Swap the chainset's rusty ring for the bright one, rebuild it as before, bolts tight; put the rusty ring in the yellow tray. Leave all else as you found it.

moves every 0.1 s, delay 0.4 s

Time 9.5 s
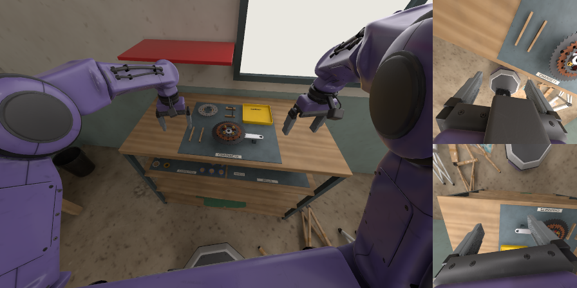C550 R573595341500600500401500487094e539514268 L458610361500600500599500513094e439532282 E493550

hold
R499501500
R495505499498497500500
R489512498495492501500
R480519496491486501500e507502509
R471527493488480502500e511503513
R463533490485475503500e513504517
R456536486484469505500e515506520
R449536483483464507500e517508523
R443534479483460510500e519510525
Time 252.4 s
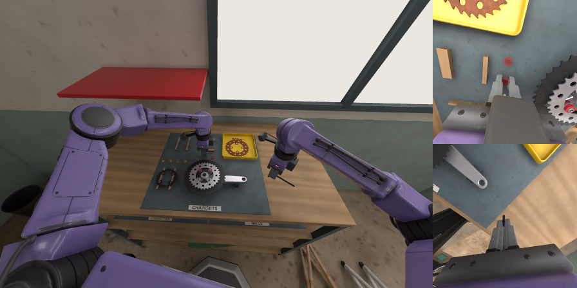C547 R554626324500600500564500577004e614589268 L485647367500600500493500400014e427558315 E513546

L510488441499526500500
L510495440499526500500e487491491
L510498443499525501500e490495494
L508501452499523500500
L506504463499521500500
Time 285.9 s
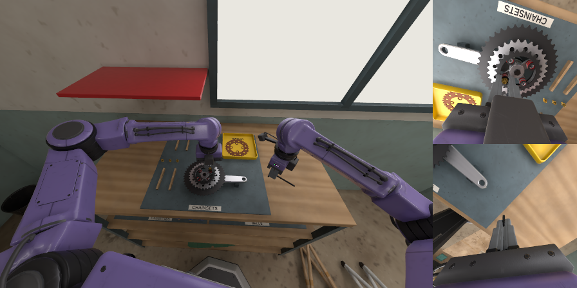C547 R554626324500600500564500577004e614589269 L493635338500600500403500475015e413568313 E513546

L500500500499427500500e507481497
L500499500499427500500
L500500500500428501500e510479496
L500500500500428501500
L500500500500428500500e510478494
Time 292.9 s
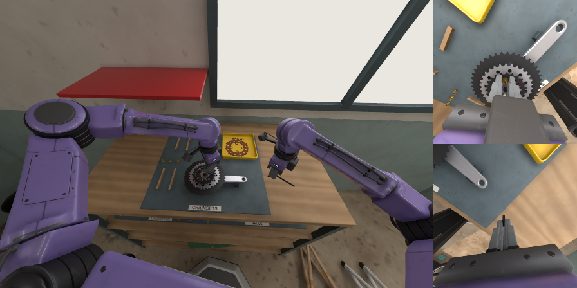C547 R554626324500600500564500577004e614589269 L493635338500600500561500421016e418552310 E513546

L500500500500428500500e517477490
L500499500500429500500
L500499500500429500500e521477488
L500499500500429500500
L499500500499432500500e523479487
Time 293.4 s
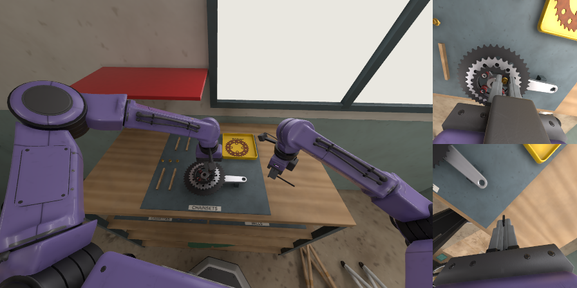C547 R554626324500600500564500577004e614589269 L493635338500600500598500519016e425541306 E513546

L499500500500453500500
L500500500500476500484
L500500500500494500500
L500500500500505500500
L500500500500526500500e488510506
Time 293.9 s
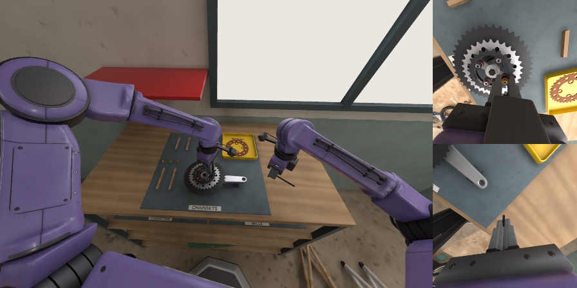C547 R554626324500600500564500577004e614589269 L492635338500600500535500594016e435532301 E513546

L500500500500548500500
L500500500500564500500e475523514
L500500500500571500500
L500500500500573499500e476527514
L500500500500573499500
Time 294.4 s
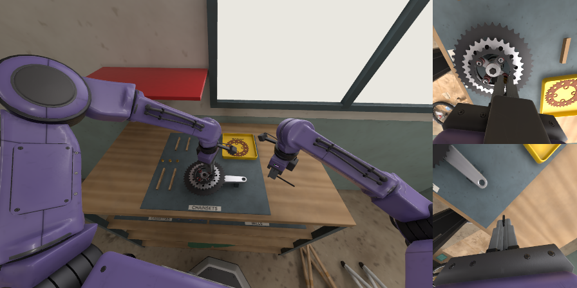C547 R554626324500600500564500577004e614589269 L492635338500600500553500585008e432533302 E513546

L500500500500572500500e480527511
L500500500500572500500
L500500500500572500500e484526509
L500500500500573499500
L500500500500573499500e487525507
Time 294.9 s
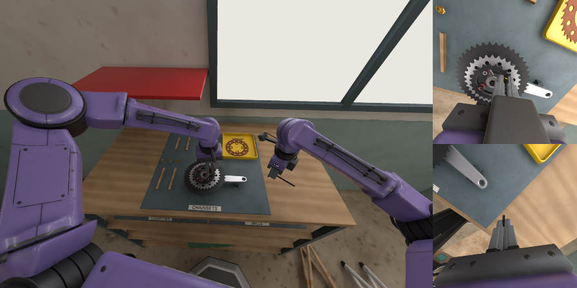C547 R554626324500600500564500577004e614589268 L492635338500600500599500490008e423544308 E513546

L500500500500572500500
L500500500500572500500e491522505
L500500500500572500500
L500500500500573499500e492523504
L500500500500573499500
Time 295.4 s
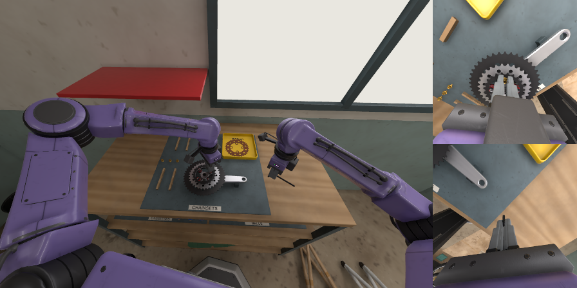C547 R554626324500600500564500577004e614589268 L493635338500600499534499406008e417555311 E513546

L500500500500573499500e493522503
L500500500501572499500
L500500500501572499500e495521502
L500500500501573500500
L500500500500573500500e498520502
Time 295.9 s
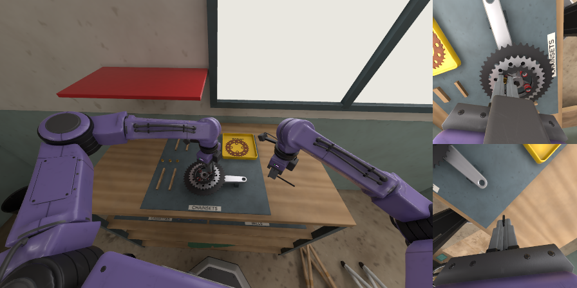C547 R554626324500600500564500577004e614589268 L493635338500600499430500429008e414564313 E513546

L500500500500573500500
L500500500500572499500e498521501
L500500500500573499500
L500500500500573499500
Re500500500 L500500500500569499500e499517500
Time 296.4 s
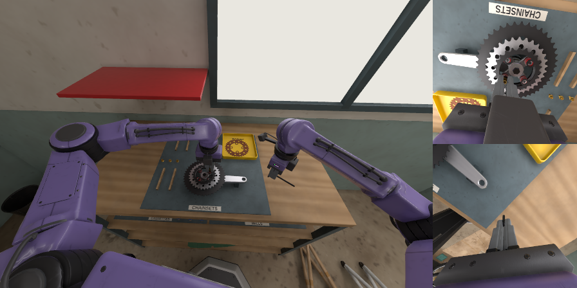C547 R554626324500600500564500577004e614589268 L493635338500600499405500533008e413573314 E513546

L500500500500547499500
L500500500500524500500
hold
hold
hold
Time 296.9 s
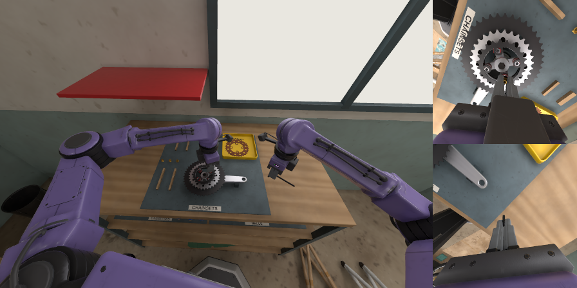C547 R554626324500600500564500577004e614589269 L492635338500600499480501598008e412580314 E513546

L500500500500475500510
L500500500500450500507e500490500
L500500500500433500500
L500500500500429500500
L499499500500428500500e501482499
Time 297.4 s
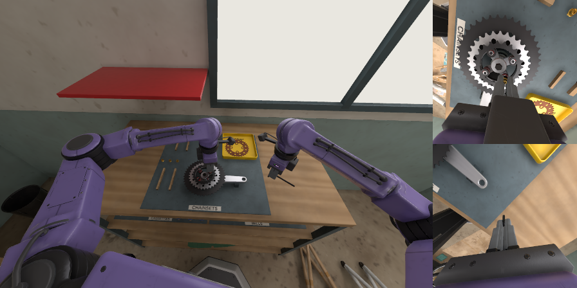C547 R554626324500600500564500577004e614589269 L493635338500600499479501598019e412580314 E513546

L500499500500427500500
L500500499500428500500e503483499
L500500500500428501500
L500500500499428501500e504483499
L500499500499428500500
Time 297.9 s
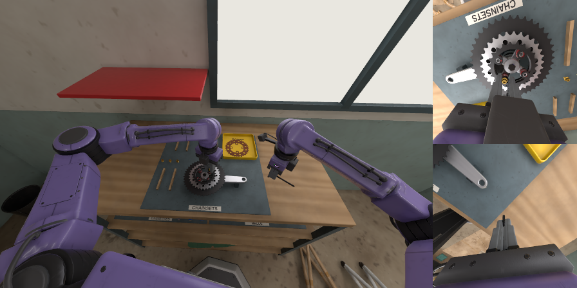C547 R554626324500600500564500577004e614589269 L492635338501600500408501539015e412574314 E513546

L500499500500428500500e502483497
L500500499500428500500
L500500500500428500500e506481497
L500500500500428500500
L500500500499428500500e507480496
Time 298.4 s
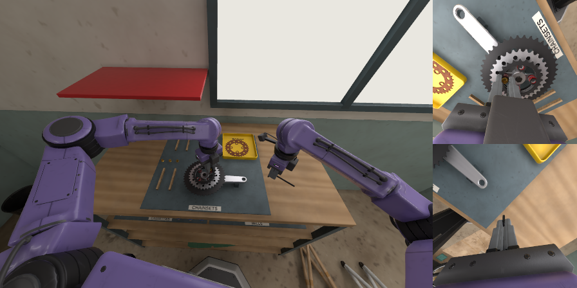C547 R554626324500600500564500577004e614589269 L493635338501600500432500426015e414564313 E513546

L500500500499427500500
L500499500499428500500e509479495
L500499500500428501500
L499499500500428501500e511479494
L499500500500428500500
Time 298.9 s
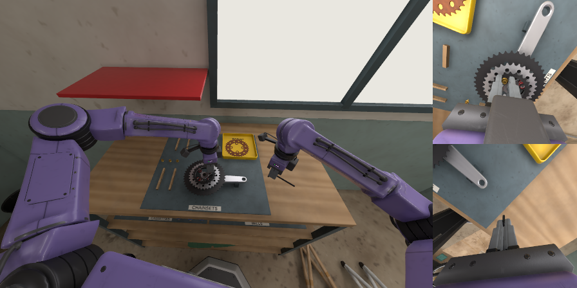C547 R554626324500600500564500577004e614589269 L493635338501600500536499407015e417555311 E513546

L500500499500428500500
L500500500500428500500e517475490
L500499500500428500500
L500499500500428500500e519477488
L500499500500428500500
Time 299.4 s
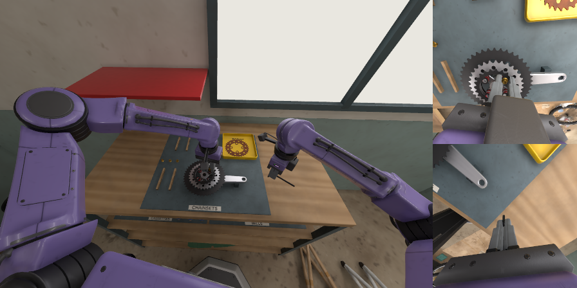C547 R554626324500600500564500577004e614589269 L492635338500600500600500492015e423544308 E513546

L500500500500432500500e522479487
L500499500500453500500
L500500500500476500485
L500500500500494500500
L499500500500505500500
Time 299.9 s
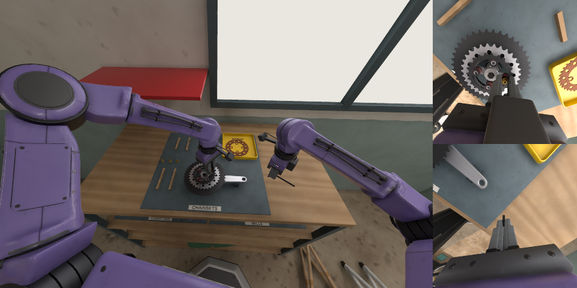C547 R554626324500600500564500577004e614589269 L493635338500600500552500585015e432533302 E513546

L499500500500526500500
L499500500500548500500e481517511
L499500500500564500500
L499500500500570499500e475526514
L500500500500572499500
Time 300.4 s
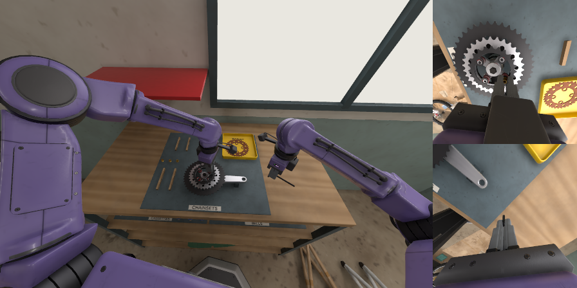C547 R554626324500600500564500577004e614589269 L492635338500600500542500591009e433533302 E513546

L500500500500573499500e479528512
L500500500500573500500
L500500500500573500500e483527510
L500500501500572500500
L500500500500572499500e487526508
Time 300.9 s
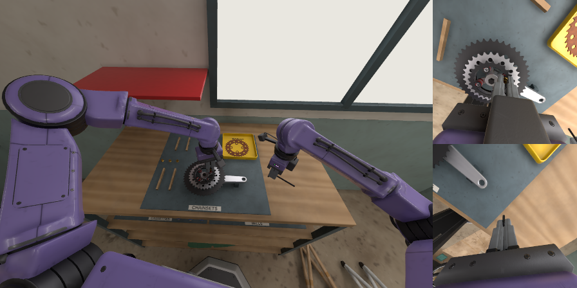C547 R554626324500600500564500577004e614589268 L492635338500600500600500508009e424543307 E513546

L500500500500572499500
L500500500500573499500e489524505
L500500500500573500500
L500501500500573500500e491523504
L500501500500572499500
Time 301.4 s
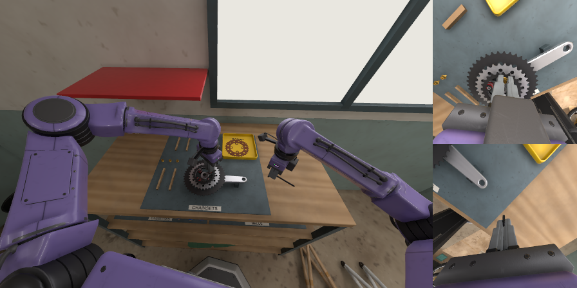C547 R554626324500600500564500577004e614589269 L492635338500600499551499414009e417554311 E513546

L500501500500572499500e492522503
L500500500500572499500
L500500500501573499500e494521502
L500500500501573499500
L500500500501573499500e497521502
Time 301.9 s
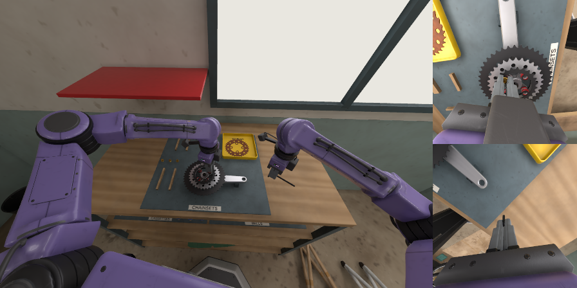C547 R554626324500600500564500577004e614589269 L492635338500600499444499417009e414563313 E513546

L500501500500573500500
L500501499500573500500e497519501
L500501499500572500500
Re500500500 L500500500500572500500e498520500
L499500500500573499500
